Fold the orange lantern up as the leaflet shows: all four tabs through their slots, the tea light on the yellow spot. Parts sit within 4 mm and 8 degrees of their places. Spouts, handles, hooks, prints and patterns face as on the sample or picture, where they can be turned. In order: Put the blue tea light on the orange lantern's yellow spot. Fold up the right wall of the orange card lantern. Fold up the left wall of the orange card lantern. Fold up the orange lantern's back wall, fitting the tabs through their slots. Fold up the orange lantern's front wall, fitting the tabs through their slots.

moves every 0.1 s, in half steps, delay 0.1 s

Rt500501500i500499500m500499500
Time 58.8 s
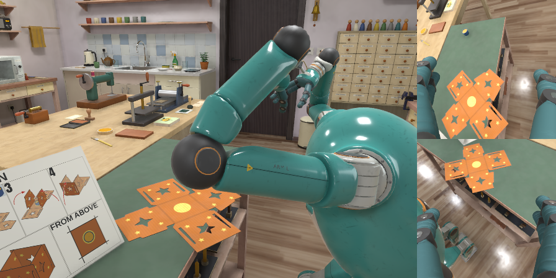C519 R574555513430564467460503592126t500425646i512574647m488574647e627576575 L536537447489561579591538483126t500575645i512426647m488426647e497547362

R496504504t500509500i500491500m500491500 L492502500498498500500
R490508512498502500500t500512500i500488500m500488500 L480508500498496502500
R480516526496504500500t500511499i500489499m500489499 L458516502494492502500
R466526542496506500500t500508499i500490499m500490499 L434526504490488502500
R454536556494508500500t500506500i500489500m500489500 L412532506488484504500
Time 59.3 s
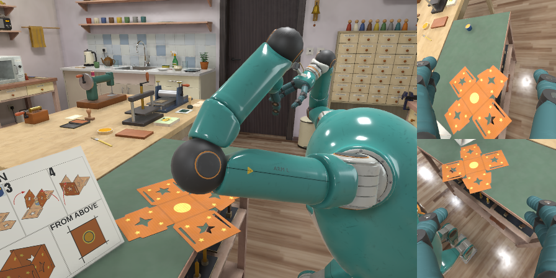C519 R571557516430563467462505592105t500438645i512560647m488560647e627580575 L530539447486563576591539485126t500575645i512426647m488426647e496549361

R446542564494510500500t500506500i500488500m500488500 L402536504488482506500
R442546568494510500500t500506500i500488500m500488500 L398540504486480506500
R440546566494512500500t500507500i500488500m500488500 L398542506486478506500
R438546564496516498500t500508500i500495500m500495500 L400544506488478506500
R434544564496518496500t500509500i500495500m500495500 L400546506490478504500
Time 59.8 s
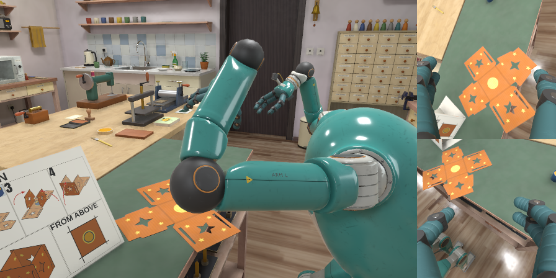C519 R556569533427562470470511595078t500448646i512543647m488543647e628596571 L502550449470571564591542496126t500575645i512426647m488426647e496556358

R432544560498518496500t500509500i500496500m500496500 L402548506490476504500
R432546560498520494500t500509500i500496500m500496500 L404552506490474504500
R432544558500522494500t500506500i500493500m500493500 L406554506492474504500
R430544554500522494500t500502500i500499500m500499500 L408560508494474504500
R428542550502524492500t500508499i500494499m500494499 L414566508496472502500
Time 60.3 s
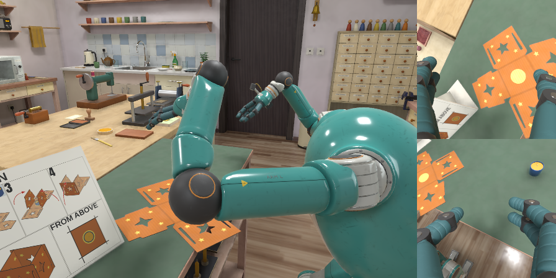C519 R538581549427565481487515598060t500460646i512537647m488537647e628599570 L476564450455574549589545513126t500575645i512426647m488426647e495562359

R426542550502526492500t500501500i500502500m500502500 L420574510498468500500
R424542548504528492500 L432584510502466498500
R422542546504530490500 L448594510506464494500
R420540544504530490500 L478600510512464488500
R420538542506532490500 L510602510516464484500
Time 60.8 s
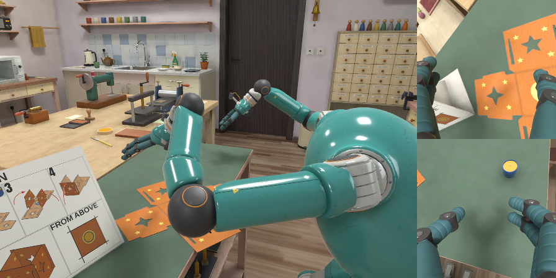C519 R517593562431572499512513598059t500461646i512538647m488538647e622590574 L457586452445576535582541540126t500575645i512426647m488426647e494571363

R422536540508532490500 L538592508520468480500
R428534538508532492500e426464506 L558578506520476478500
R432532536506532492500e410514496 L568568506520482478500
R432532530506532490500e398536488 L572560504518484478500
R440526522506526492500e408526484 L566546504516488480500
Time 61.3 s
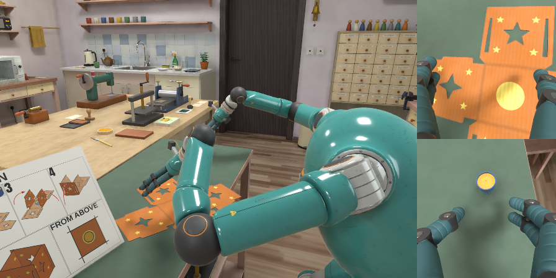C519 R497604572441578521540505592060t500461646i512538647m488538647e604580576 L470608454452580536575516564126t500575645i512426647m488426647e496587363

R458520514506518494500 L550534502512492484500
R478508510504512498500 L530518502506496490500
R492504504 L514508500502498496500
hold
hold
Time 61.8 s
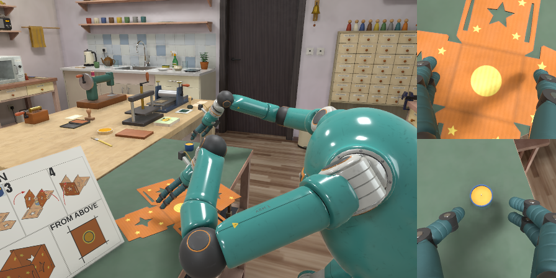C519 R490608575448580531551500586060t500461646i512538647m488538647e589584573 L480615455457582539572504569126t500575645i512426647m488426647e498594362

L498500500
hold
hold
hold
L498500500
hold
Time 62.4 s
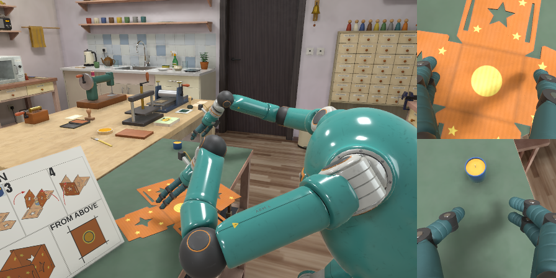C519 R490608574448579531551500586060t500461646i512538647m488538647e589584573 L480615455457582539572504569126t500575645i512426647m488426647e498594362

hold
hold
R488500504 L502510502
R474500506 L502522504
R454502512 L502528504
R438502518 L500528502
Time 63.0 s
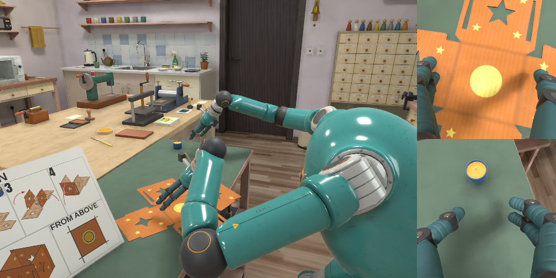C519 R487608575448580531551500586060t500461646i512538647m488538647e587585572 L480617455458582539572504569126t500575645i512426647m488426647e499595362

R432512520 L502524502
R436524520 L500516500
R452536520 L500508500
R468540518
R474540516
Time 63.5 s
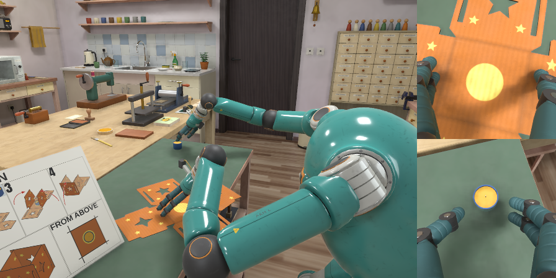C519 R471612580448580531551500586060t500461646i512538647m488538647e573587567 L480622456458581539572504569126t500576645i512426647m488426647e500598361

R476536516
R480530512
R486522510
R494514504
R498504502
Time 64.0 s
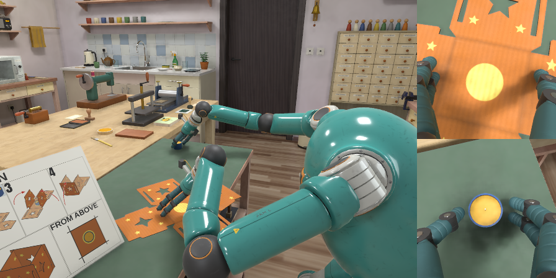C519 R465621583448580531551500586060t500461646i512538647m488538647e569590564 L480622456458581540572504569126t500576645i512426647m488426647e500598361

hold
Lt500499500
hold
R500498498
R500496498 Lt500499501
R500496498
hold
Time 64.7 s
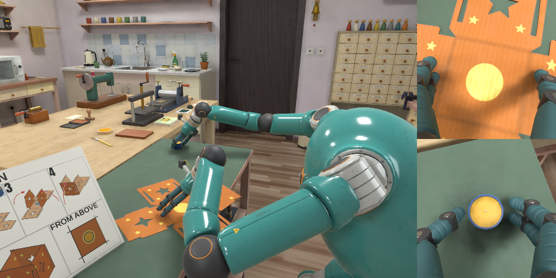C519 R465621583448579531551500586060t500461646i512538647m488538647e569590563 L480622456458581540572504569126t500576645i512426647m488426646e500598361

hold
Lm500501500
Rt500504500i500496500m500496500 Lt500499500
Rt500505500i500495500m500495500
Rt500505500i500495500m500495500
Rt500505500i500495500m500495500 Lm500501501
Rt500505500i500495500m500495500 Lt500498501
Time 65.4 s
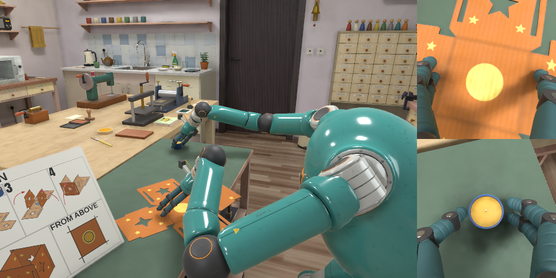C519 R465621583448579531551500586052t500465646i512534647m488534647e569590563 L480622456458581540572504569126t500575645i512426647m488426646e500598361

Rt500505500i500495500m500495500
R500500500t500505500i500495500m500495500
Rt500505500i500495500m500495500
Rt500501500i500499500m500499500
Rt500505498i500497499m500497499
Rt500509497i500494498m500494498
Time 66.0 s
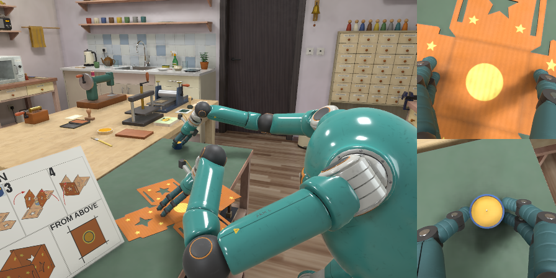C519 R465621583448579531551500586040t500471646i512528647m488528647e569590563 L480622456458581540572504569126t500575646i512426647m488426647e500598361

Rt500512497i500491498m500491498
R500498500t500511497
R500486500t500511497m500491498
R500472498 Lm500501500
R498456488
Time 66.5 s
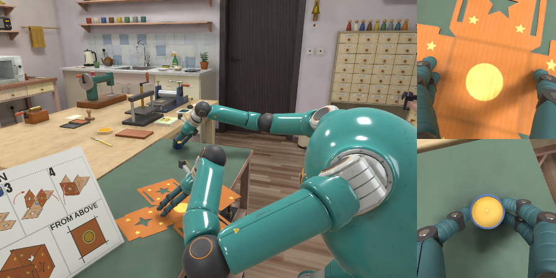C519 R465620583448579531551500586038t500472645i512528646m488528647e569590564 L480622456458581540572504569126t500575646i512426647m488426647e500598361

R498448474
R496474450
R494508432
R494520440
R496512462e490516490
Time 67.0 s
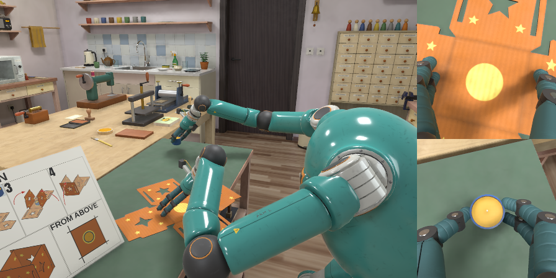C519 R464613573448579531551500586038t500472645i512528647m488528646e566588563 L480622456458581540572504569126t500575646i512426647m488426646e500598361

R498506482
hold
R500500500
hold
hold
L500506500500500498500
